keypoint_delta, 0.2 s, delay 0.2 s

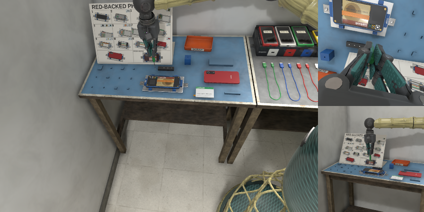R -89 617 767, 1 100 0, -97 1 25, 6. Base. Camera 1585, -8 81 59, 100 9 0

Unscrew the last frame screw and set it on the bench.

R518504523483500488516499511 B500500500
